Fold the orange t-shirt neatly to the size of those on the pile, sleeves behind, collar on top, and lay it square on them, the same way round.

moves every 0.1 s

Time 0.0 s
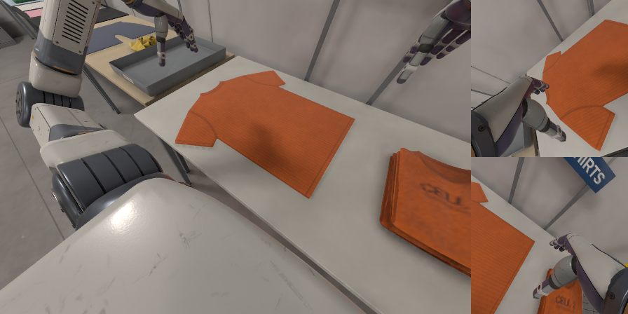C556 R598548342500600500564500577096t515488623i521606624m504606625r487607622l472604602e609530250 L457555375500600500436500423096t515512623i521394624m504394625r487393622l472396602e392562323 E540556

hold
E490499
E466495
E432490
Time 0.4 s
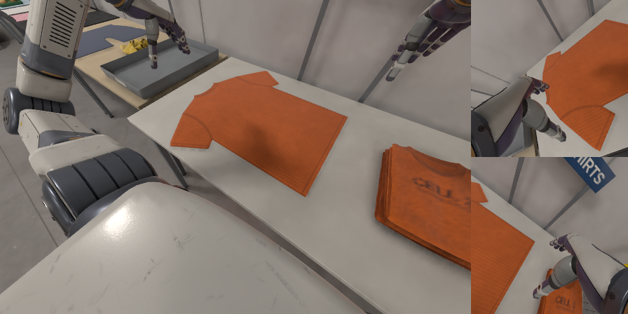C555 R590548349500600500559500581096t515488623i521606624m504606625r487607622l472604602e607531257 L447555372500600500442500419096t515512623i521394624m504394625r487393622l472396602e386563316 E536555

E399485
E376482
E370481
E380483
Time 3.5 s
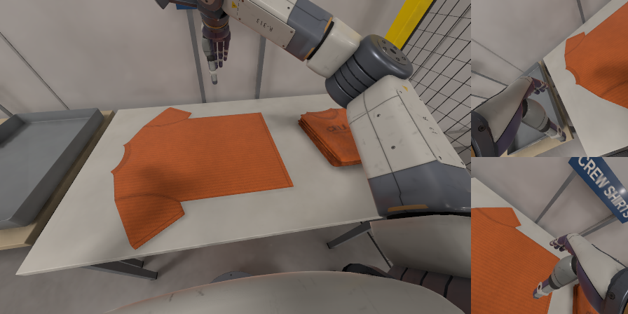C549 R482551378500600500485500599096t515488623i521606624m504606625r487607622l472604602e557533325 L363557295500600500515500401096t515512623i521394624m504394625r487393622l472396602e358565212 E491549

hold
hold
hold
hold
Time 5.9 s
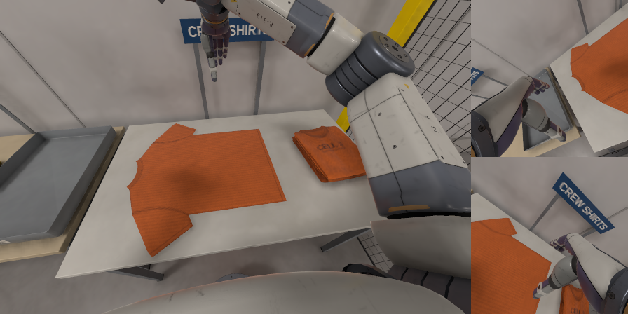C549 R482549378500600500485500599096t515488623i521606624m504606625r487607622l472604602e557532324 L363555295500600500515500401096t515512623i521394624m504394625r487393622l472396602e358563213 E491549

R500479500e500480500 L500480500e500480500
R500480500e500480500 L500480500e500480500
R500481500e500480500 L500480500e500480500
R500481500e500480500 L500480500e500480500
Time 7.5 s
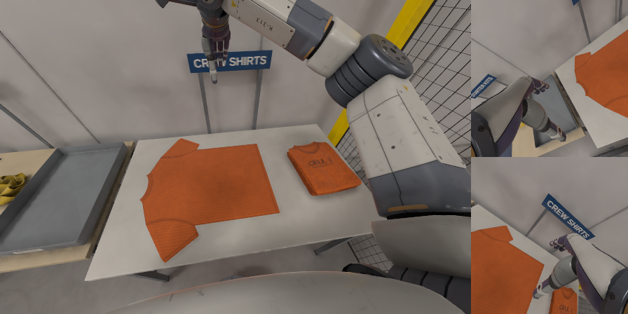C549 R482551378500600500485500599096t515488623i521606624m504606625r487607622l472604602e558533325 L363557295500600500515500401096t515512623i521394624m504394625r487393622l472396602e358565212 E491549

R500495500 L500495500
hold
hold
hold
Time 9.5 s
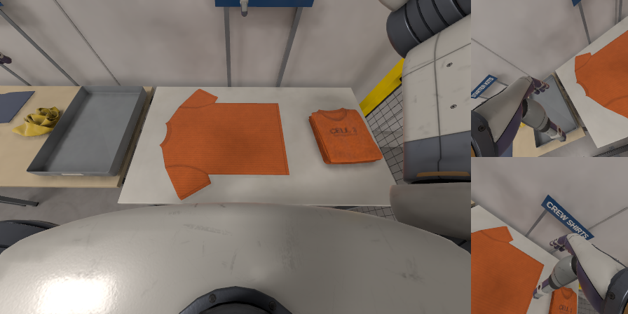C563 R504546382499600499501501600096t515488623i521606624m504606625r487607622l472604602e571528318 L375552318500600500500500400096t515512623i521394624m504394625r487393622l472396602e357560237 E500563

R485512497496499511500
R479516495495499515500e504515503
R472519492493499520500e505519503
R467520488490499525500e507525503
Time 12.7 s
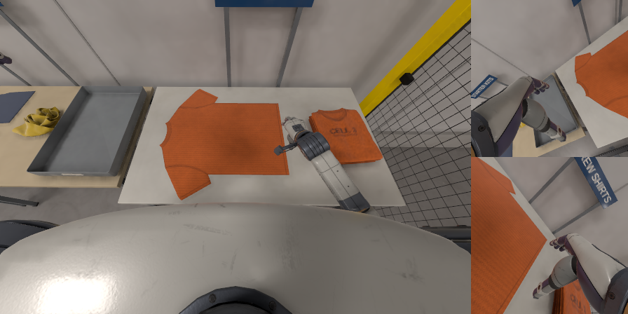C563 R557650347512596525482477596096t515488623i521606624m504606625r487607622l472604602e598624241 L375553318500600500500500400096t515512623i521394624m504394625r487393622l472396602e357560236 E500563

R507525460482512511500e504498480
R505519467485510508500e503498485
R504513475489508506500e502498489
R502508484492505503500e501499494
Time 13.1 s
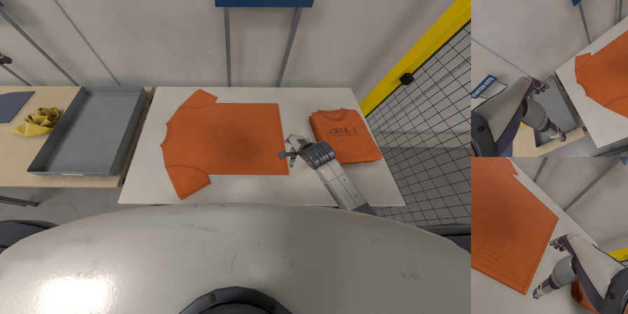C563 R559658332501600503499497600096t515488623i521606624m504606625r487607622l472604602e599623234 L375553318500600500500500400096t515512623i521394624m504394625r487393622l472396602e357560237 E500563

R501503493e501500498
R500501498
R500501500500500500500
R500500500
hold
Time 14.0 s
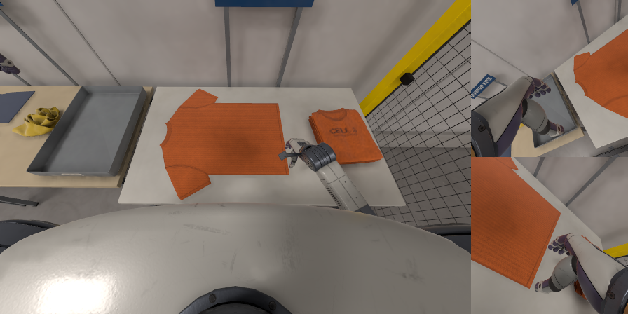C563 R559660329500600500501500600079t515499624i521592626m504594625r488595622l472596607e599623233 L377557318500600500500500400078t515500624i521408626m504406625r488405622l472404607e358562235 E500563

R500504500t500512500i500489500m500488500r500488500l501491503 L514527496t500488500i500511500m500512500r500512500l501508503
R500505500t500513500i500489500m500488500r500488500l501490502 L516530496t500488500i500511500m500512500r500512500l501510502
R500505500t500505500i500499500m500499500r500494500 L517534496t500495500i500501500m500501500r500506500
R500505500t501515499i500493500m500497500r500495500l500493500 L519536496t501484499i500506500m500503500r500505500l500507500
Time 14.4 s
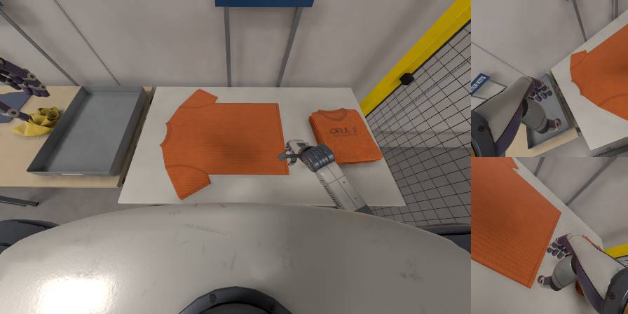C563 R559662330500600500501500600058t515512624i521583626m504585625r488583622l473585609e599623232 L384570316500600500500500400057t515488624i521417626m504415625r488417622l473415609e359571232 E500563

R500506500t500502500i500498500 L520538495t500498500i500502500e507520484
R500507500t501514498i500490499m500493499 L521540495t501486498i500510499m500507499
R500507500t499496501i500500499m500496500 L521542495t499504500i500501500m500504500
R500507500t499496500i500501500m500498500 L523544495m500502500
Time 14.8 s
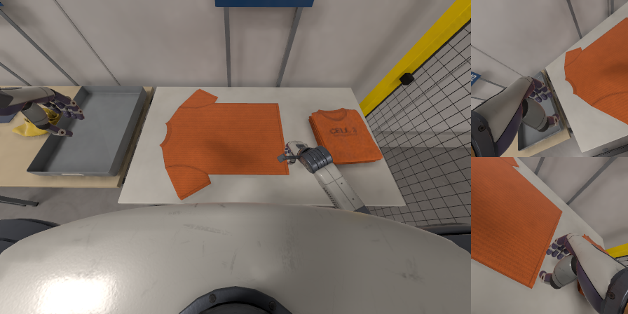C563 R559665330500600500501500600044t515519624i521577625m504579625r488580622l473582609e599623232 L392586314500600500500500400043t515480624i521423625m504421625r488420622l473418609e363579225 E500563

R500507500t499493501 L524545495
R500507500 L525547494
R500507500 L525548494e510512482
R500508500 L525549494e509509483
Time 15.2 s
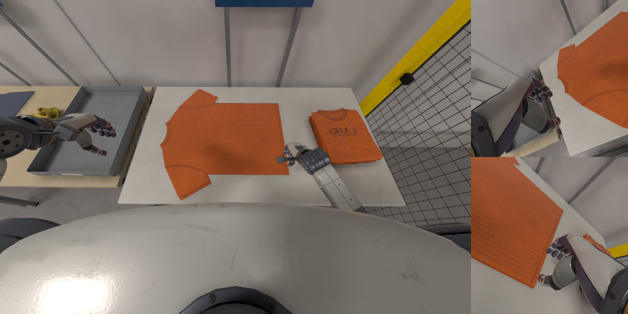C563 R559668330500600500501500600050t515514625i521579625m504579625r488580622l473582609e598624231 L402606312500600500500500400049t515485624i521421626m504421625r488420622l473418609e367585219 E500563

R500508500 L526550494
R500508500 L526549494
R500507500 L526549494
R500508500 L526549494
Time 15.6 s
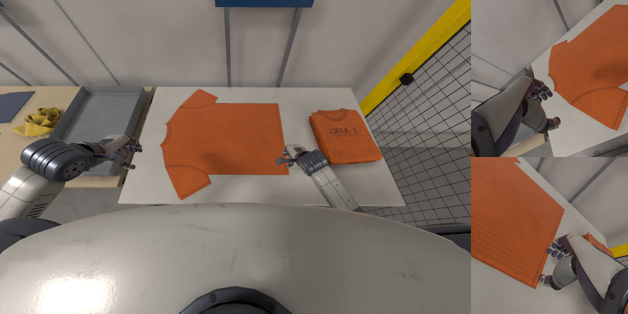C563 R559671330500600500501500600050t515514625i521579625m504579625r488580622l473582609e597624231 L413626309500600500500500400049t515485624i521421626m504421625r488420622l473418609e370590214 E500563

R500508500 L525548494
R500508500 L524547494
R500507500 L524547494
R500507500 L524545494
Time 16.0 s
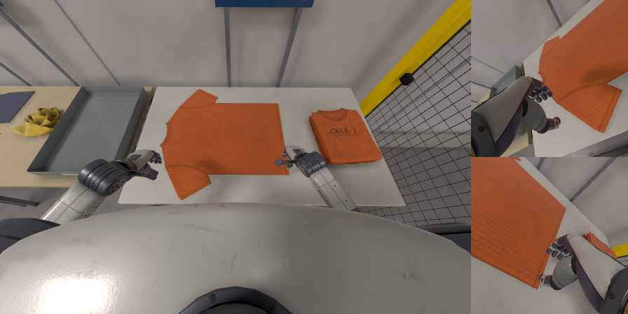C563 R560674330500600500501500600050t515514625i521579625m504579625r488580622l473582609e596624230 L423645307500600500500500400049t515485624i521421626m504421625r488420622l473418609e377599212 E500563

R500507500 L523544494
R500507500 L522541495
R500506500 L520539496
R500506500499501500500 L519537496
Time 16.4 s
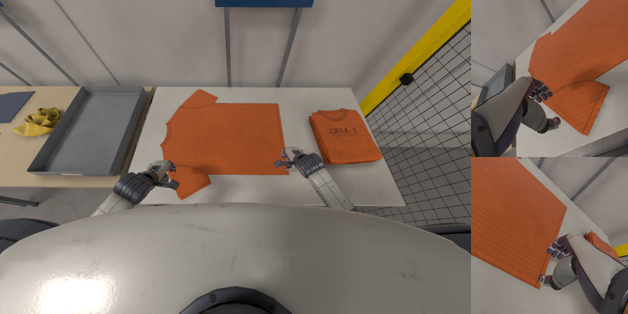C563 R559677330500600500501500600050t515514625i521579625m504579625r488580622l473582609e595625230 L431662305500600500500500400049t515485624i521421626m504421625r488420622l473418609e388610209 E500563

R500505500 L518534496
R500505500 L516531496
R500504500 L515529496
R500504500 L513526497
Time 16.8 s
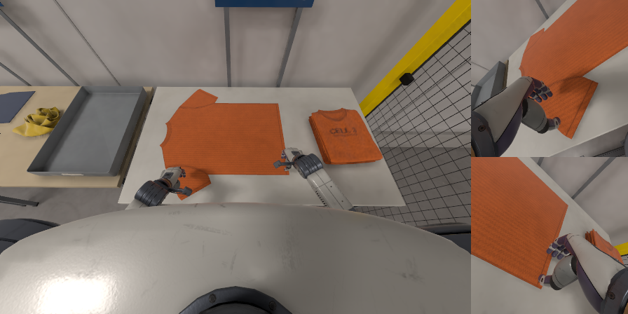C563 R559679330500600499501501600050t515514625i521579625m504579625r488580622l473582609e595625230 L438675303500600500500500400049t515485624i521421626m504421625r488420622l473418609e397616207 E500563

R500503500 L512522497
L507513498500501499500
R500501500
hold
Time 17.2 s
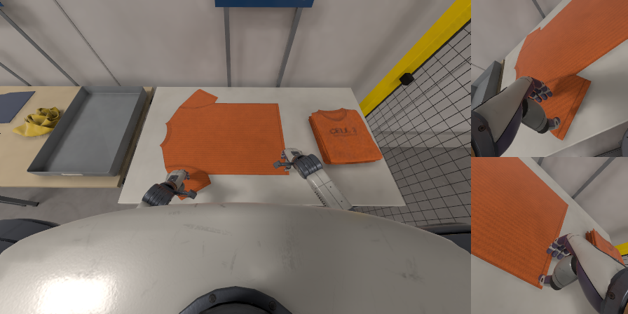C563 R559679330500600499501501600050t515514625i521579625m504579625r488580622l473582609e594625230 L440679303500600500499500400049t515485624i521421626m504421625r488420622l473418609e400618206 E500563

L500500500
hold
R500503499 L500503500
R500507499501500501500 L500507500501500501500
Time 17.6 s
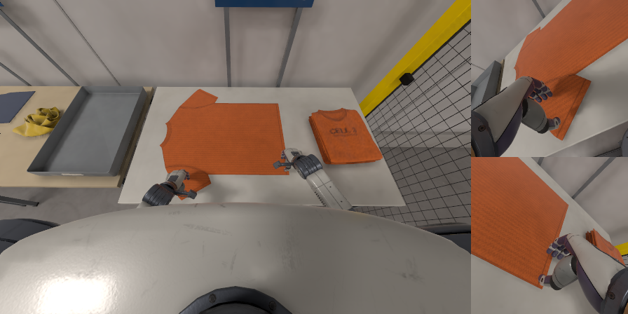C563 R559680329500600499501501600050t515514625i521579625m504579625r488580622l473582609e594625230 L440680303500600500499500400049t515485624i521421626m504421625r488420622l473418609e400618206 E500563

R500511499502499501500 L500511500
R500512499 L500512499501499500500
R500512499 L500512499501499500500
R499512499501500500500 L500512499501500500500
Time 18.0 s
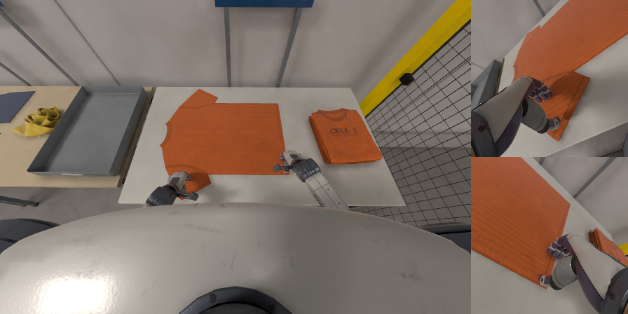C563 R559685329499600501501499600050t515514625i521579625m504579625r488580622l473582609e593626229 L440685303500600502500502400049t515485624i521421626m504421625r488420622l473418609e403619205 E500563

R500509499502500500500 L500510499501500500500
R500505499 L500505500501500500500
hold
L500500500
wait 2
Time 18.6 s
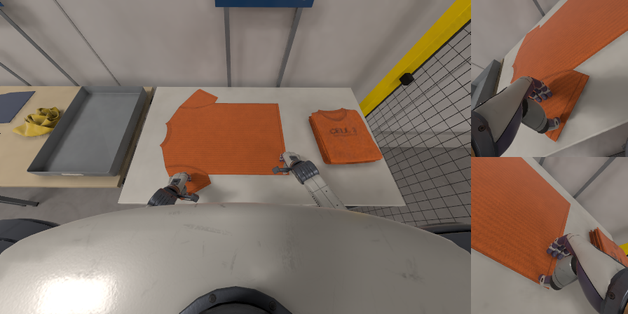C563 R559687329499600503501497600050t515514625i521579625m504579625r488580622l473582609e593626228 L440687302500600503499503400049t515485624i521421626m504421625r488420622l473418609e404619205 E500563

R500501500 L500501500
R500503500 L500503500
R500504500 L500504500
R500504500 L500503500
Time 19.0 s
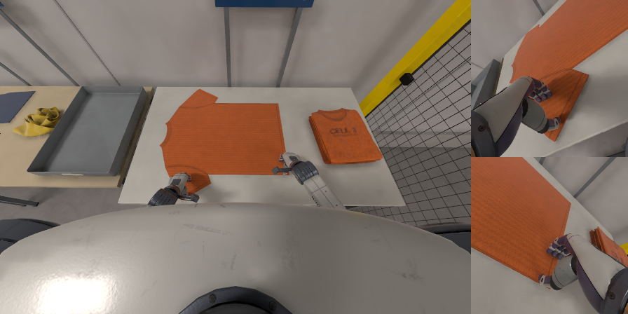C563 R559688329499600503501497600050t515514625i521579625m504579625r488580622l473582609e592626228 L440688302500600502499502400049t515485624i521421626m504421625r488420622l473418609e404619205 E500563

R500503500 L500503500
R500503500 L500503500
R500503500 L500504500
R500504500 L500504500
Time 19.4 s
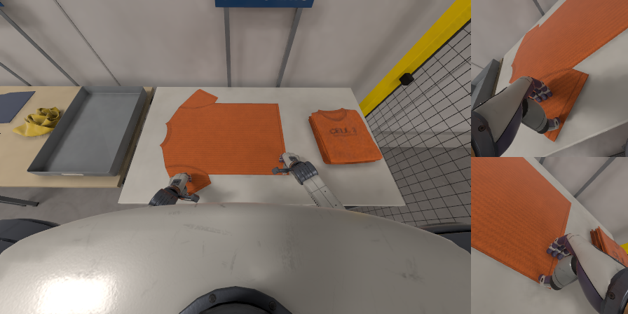C563 R559689329499600503501497600050t515514625i521579625m504579625r488580622l473582609e592626228 L440689303500600503499503400050t514486624i521421626m504421625r488420622l473418609e405620205 E500563

R500505500
R500504500
Lt501501501
L500503500
Rt501501500
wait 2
Rt501505500i500495500m500495500r500495500l500494500 Lt501495500i500505500m500505500r500505500l500506500
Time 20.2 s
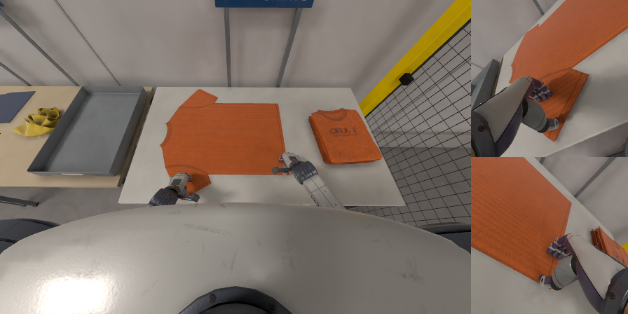C563 R559689329499600503501497600050t515514624i521579625m504579625r488580622l473582609e592626229 L441688303500600502499502400050t514485625i521421626m504421625r488420622l473418609e405620206 E500563

hold
R500503500i500495500m500495500r500495500l500494500 Li500506500m500505500r500505500l500505500
Rt500505500i500495500m500495500r500495500l500495500 L499503500t501495500i500506500m500505500r500505500l500505500
Ri500495500m500495500r500495500l500494500 Lt501495500i500506500m500505500r500505500l500505500
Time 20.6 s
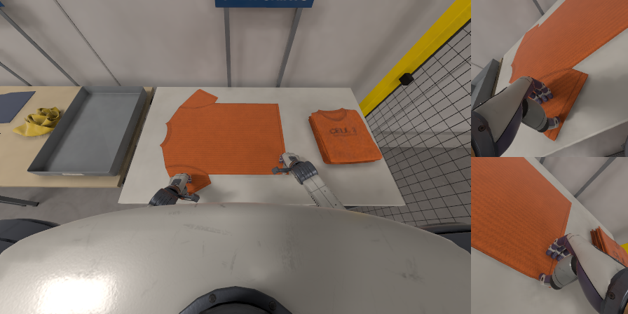C563 R559689329499600503501497600042t515517624i521574626m504574625r488574622l473574609e592626229 L440688303500600502499502400041t515483625i521428626m504427625r488426622l473425609e404620206 E500563

Rt500499500i500495500m500495500r500495500l500495500 Li500506500m500505500r500505500l500505500
R500504500t500499500i500494500m500495500r500495500l500495500 Lt500494500i500506500m500505500r500505500l500505500
Ri500494500m500495500r500495500l500495500 Li500506500m500505500r500505500l500505500
Ri500494500m500495500r500495500l500495500 Lt500494500i500507500m500505500r500505500l500505500
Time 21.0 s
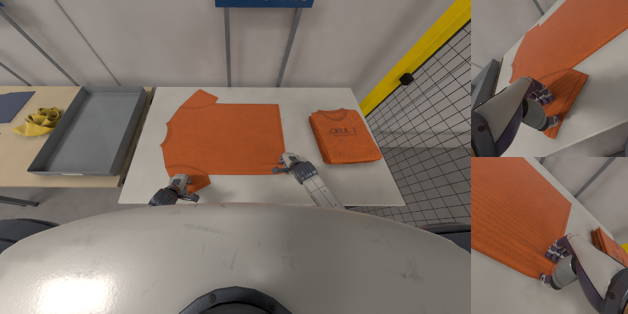C563 R559689330499600503501497600035t515517624i521567626m504568625r488567622l472568609e592627229 L440688303500600502499502400031t515479625i521435626m504433625r488433622l473431609e404619205 E500563

Ri500494500m500495500r500495500l500495500 L500503500t500493500i500507500m500505500r500505500l500505500
Ri500493500m500495500r500495500l500495500 Lt500493499i500507499m500505500r500505500l500505500
Ri500493500m500495500r500495500l500495500 Lt501493499i500507499m500505500r500505500l500505500
Ri500493499m500495500r500495500l500495500 Lt501493500i500507500m500505500r500505500l500505500
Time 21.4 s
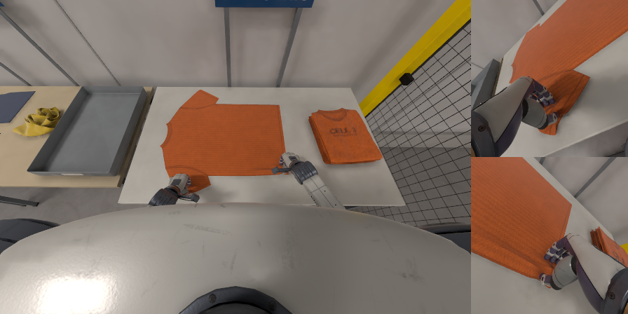C563 R559689330499600503501497600029t515517624i521560626m504561625r488561622l472561609e592627229 L440688303500600502499502400017t514473624i521443625m504439625r488439622l472438609e405620205 E500563

Ri500492499m500495500r500495500l500495500 Li500505500m500505500r500505500l500505500
Ri500493499m500495500r500495500l500495500 L500503500t500496500i500506499m500505500r500505500l500505500
Ri500494500m500495500r500495500l500495500 Lt500494500i500507499m500505500r500505500l500505500
Ri500495500m500495500r500494500l500495500 Lt500494500m500505500r500505500l500505500
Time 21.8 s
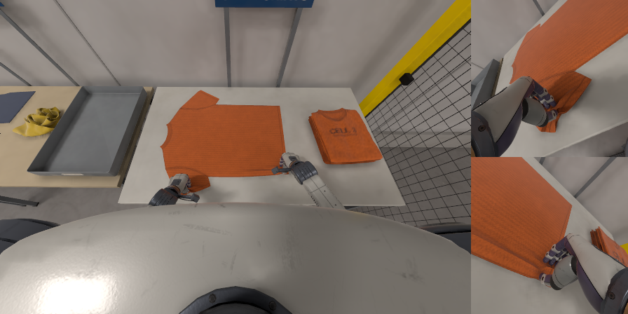C563 R559689330499600503501497600022t515517624i521553626m504555625r488555622l472555609e592627229 L441688303500600503499503400006t515468624i521449625m504445626r488445622l472444609e405620205 E500563

Ri500494499m500495500r500494500l500495500 Lt500494500i500504499m500505500r500505500l500505500
Rm500495500r500494500l501496500 Lt500493499m500506499r500506500l500505500
Rm500495500 Lt500498499m500506499r500505500
Rt501512499i499497499m500499499 Lt502484495i499507497m500504498
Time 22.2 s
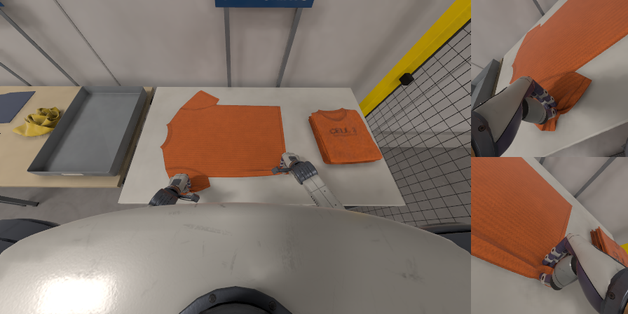C563 R559689330499600503501497600016t515517624i521547625m504549625r488548622l473550609e592627229 L441688303500600503499503400000t515465625i522450625m504450626r487452622l472450609e405620205 E500563

Rt502526495i499490496m500496498l500499500 Lt503471488i498514494m501506496
Rt504538489i498484492m501493496 Lt505462482i497519491m501508495
Rt504535486i498484491m501490495 Lm501508495
Ri497485492 Lt505464482m500509495
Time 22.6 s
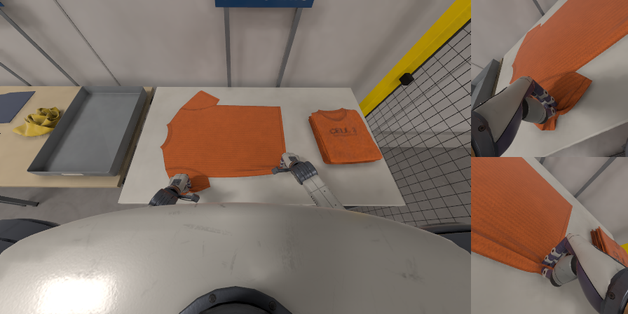C563 R559689329499600503501497600001t515530623i521545624m505547624r488547622l472549609e592627229 L441689303500600503499503400000t515463625i522450626m505450625r488453622l472450609e405620205 E500563

Rt504533486m500490495 Lt505463482i496521490m500510495
R500504500i498483491m499490496
Rt504533486 Lt505463481
Rt504534486
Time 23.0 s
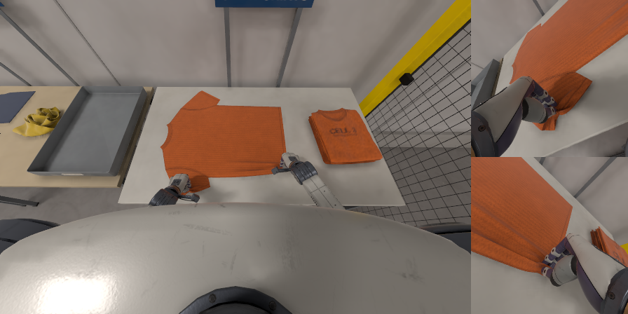C563 R559689330499600503500497600000t515530623i521546624m503545624r488547622l472549609e592627229 L441689303500600503499503400000t514462625i522450626m503451625r488453622l472450609e405620205 E500563

L499504500m502510495
hold
Rt504534485
L500503500
hold
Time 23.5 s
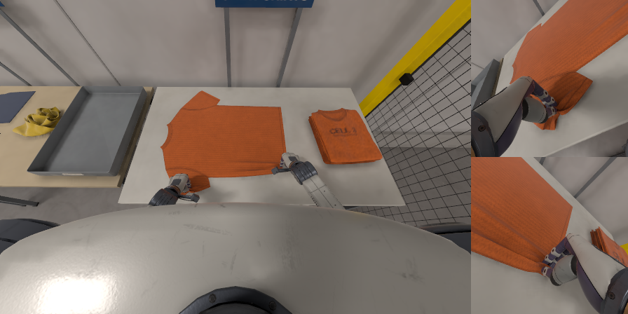C563 R559689330499600503500497600000t515531624i521547624m503546625r488547622l472549609e592627229 L440688303500600503499503400000t515463625i522450626m508450626r488453622l472450609e405620205 E500563

hold
R501504499
L500504500
hold
hold
L500503500
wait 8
R501501499499501499500 L500501499
R501498498498501499500 L500498498
R500495496 L500494496
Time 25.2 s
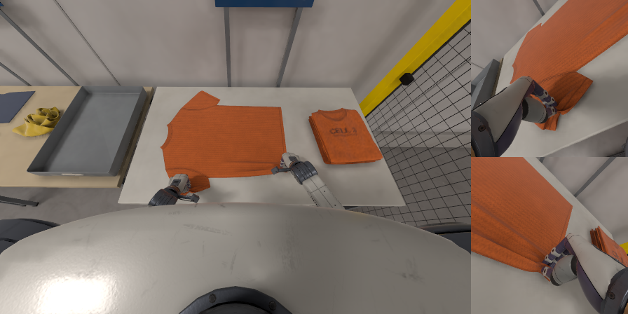C564 R559688329500600502501498600000t515531624i521546624m503546625r488547622l472549609e591627228 L440688302500600502499502400000t515463625i522450626m508450626r488453622l472450609e405619204 E500563

R500492495 L500491495
R500491493 L500491493
R500491492 L500492491
R500493491 L500493491
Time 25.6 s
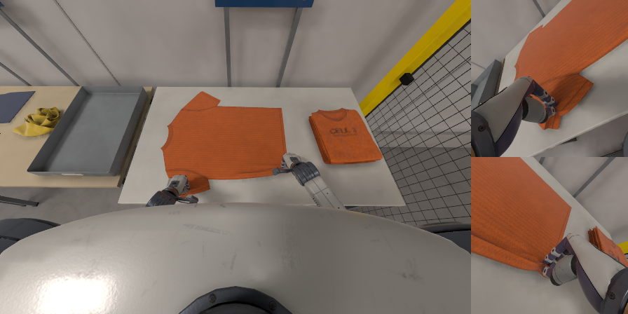C563 R559685326500600502501498600000t515531624i521547624m503546625r488547622l472549609e593626226 L441684299500600503499503400000t515463625i522450626m508450626r488453622l472450609e404617202 E500563

R500495490 L500495490
R500497490 L500497491
R500497492 L500498492
R500499495 L500499495
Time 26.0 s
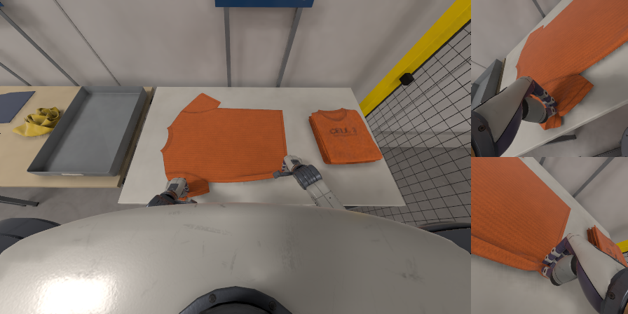C563 R559683322500600502501498600000t515531624i521547624m503546625r488547622l472549609e594625222 L440683296500600503499503400000t515463625i522450626m508450626r488453622l472450609e403615199 E500563

hold
L500500500
hold
hold
hold
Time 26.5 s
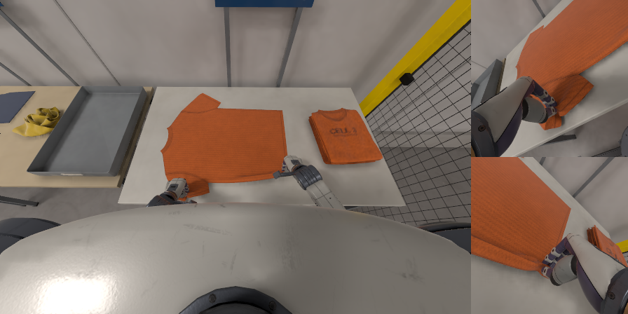C563 R559683322500600502501498600000t515531624i521547624m503546625r488547622l472549609e594625222 L440683296500600503499503400000t515463625i522450626m508450626r488453622l472450609e403615198 E500563

R500500498 L500500496
R500500496 L500500493
R500500493 L499500490
R500500492 L499499489
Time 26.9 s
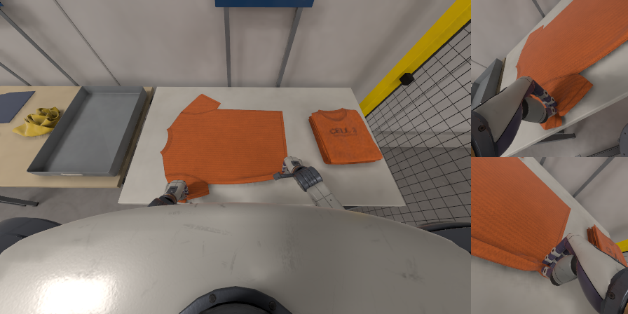C564 R559683320500600502501498600000t515531624i521547624m503546625r488547622l472549609e594624221 L440683293500600503499503400000t515463625i522450626m508450626r488453622l472450609e403614196 E500563

R500501491 L499499488
R500501491 L500499486
R500501490 L500500485
R500500489 L500500485
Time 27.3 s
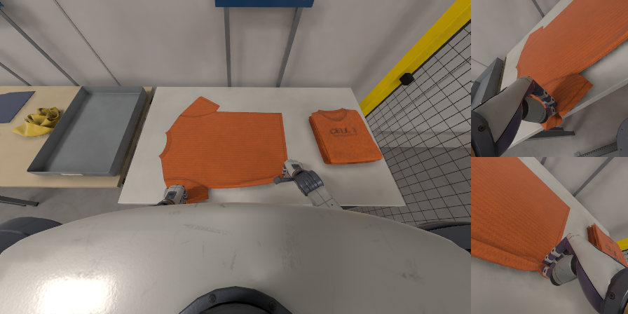C564 R559684316500600502501498600000t515531624i521547624m503546625r488547622l472549609e594623217 L440682287500600503499503400000t515463625i522450626m508450626r488453622l472450609e404611191 E500563

R500500489 L499499485
R500501489 L499499484
R500501490 L499499485
R500501490 L500500486
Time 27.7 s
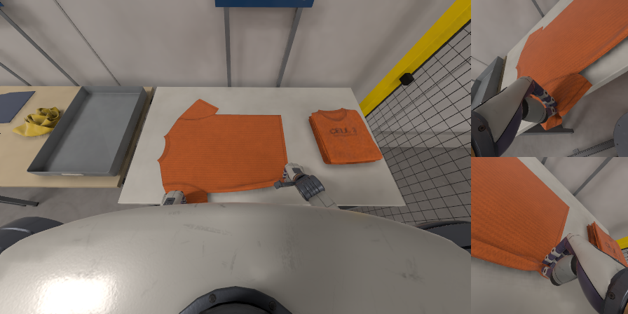C563 R559684312500600502501498600000t515531624i521547624m503546625r488547622l472549609e594622213 L440682281500600503499503400000t515463625i522450626m508450626r488453622l472450609e405607186 E500563

R500500491501500500500 L500500487
R500500492 L500499488
R500501493 L499499489
R500500495 L499500491
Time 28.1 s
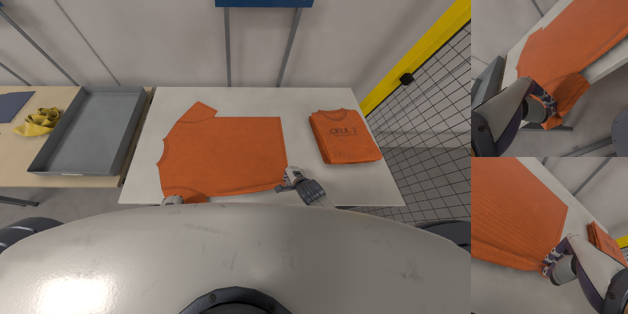C563 R559684309500600503501497600000t515531624i521547624m503546625r488547622l472549609e594621210 L440682276500600503499503400000t515463625i522450626m508450626r488453622l472450609e406603182 E500563

R500500497
L500500498
hold
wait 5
R500499500499500500500 L500495502499500500500
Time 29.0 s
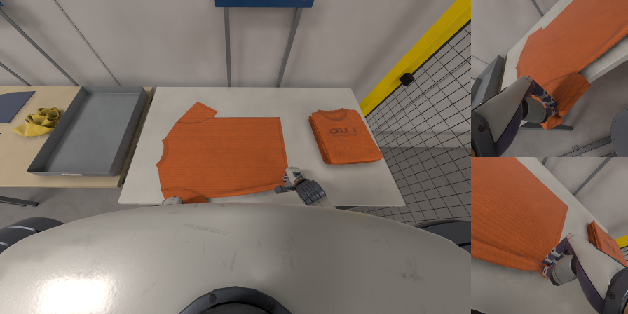C563 R559684309500600503501497600000t515531624i521547624m503546625r488547622l472549609e594620209 L440682275500600502499502400000t515463625i522450626m508450626r488453622l472450609e406602181 E500563

R500498501498500500500 L500489504498500500500e487499507
R500498502498500500500 L500485505498501500500e485499509
R500498502498500500500 L500484506497501500500
R500497502497500500500 L500483508497500500500
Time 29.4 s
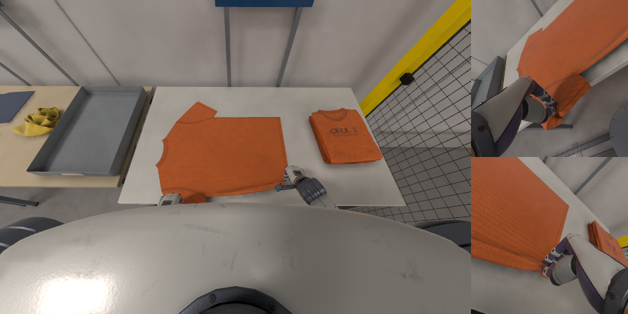C563 R559683309500600500501500600000t515531624i521547624m503546625r488547622l472549609e595621211 L440675278500600499499499400000t516463625i522450626m508450626r488453622l472450609e401602183 E500563

R500497503497500500500 L500482509497500500500
R500497503497500500500 L500482511497500500500
R500497503497500500500 L500481513497500500500
R500497504497499500500 L500481516497500500500
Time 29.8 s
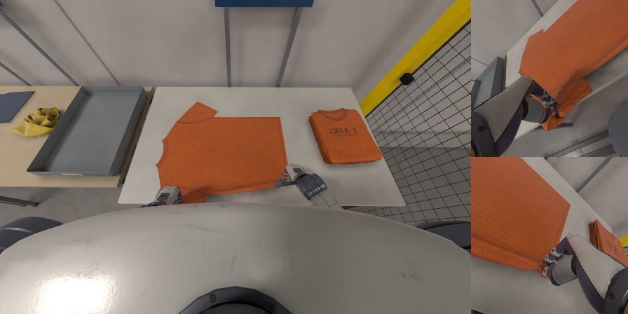C563 R559681310500600495501505600000t515531624i521547624m503546625r488547622l472549609e596621214 L440668282500600495499495400000t515463625i522450626m508450626r488453622l472450609e398604189 E500563

R500497504497499500500 L500480518497500500500
R500497504496500500500 L500481521497500500500
R500497505496500500500 L501481523496500500500
R500497506496500500500 L500482525496500500500
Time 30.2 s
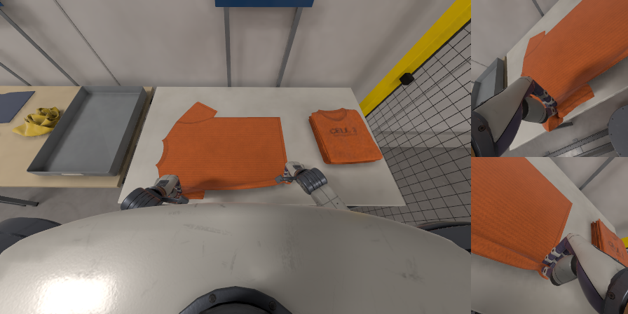C563 R559680312500600490500510600000t515531624i521547624m503546625r488547622l472549609e597622218 L440660291500600490499490400000t515463625i522450626m508450626r488453622l472450609e395610199 E500563

R500498506496500500500 L500483528496500500500
R500498506496500500500 L500485530496500500500
R500498506496500500500 L501487532496501500500
R500498506496500500500 L501489534496501500500
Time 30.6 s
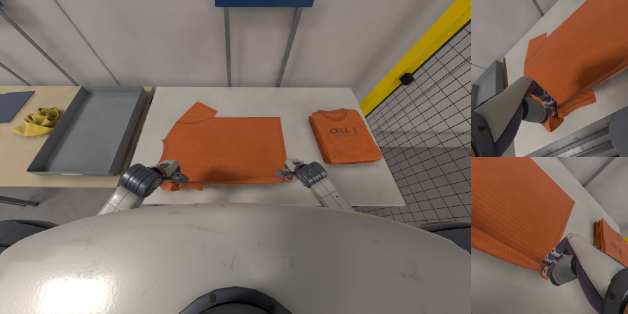C563 R559679314500599485501515599000t515531624i521546624m503546625r488547622l472549609e597623223 L440654302500599485498485401000t515463625i522450626m508450626r488453622l472450609e394617215 E500563

R500498506496500500500 L500492535495500500500
R500499506495500500500 L500494537495500500500
R500499507495500500500 L501497537496500500500
R500500507495500500500 L501499538496500500500
